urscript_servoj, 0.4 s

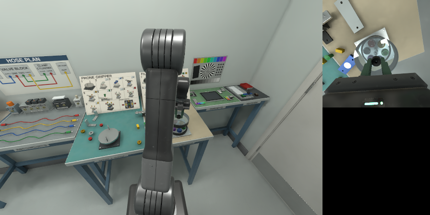R joints 13 30 90 0 60 0, 495 -167 122, 0 0 -100, -22 -98 0, 26. Torso joints 446. Base. Camera -82 -8 648, 79 -6 -62, -8 -100 0
servoj([0.2249, 0.5315, 1.5688, -0.0053, 1.0433, -0.0055])
rq_move(195)
set_torso([0.446])
set_base([0.000, 0.000, 0.0000])

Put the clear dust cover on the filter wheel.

servoj([0.2227, 0.5642, 1.5926, -0.0055, 0.9867, -0.0030])
rq_move(254)
set_base([0.000, 0.000, 0.0001])
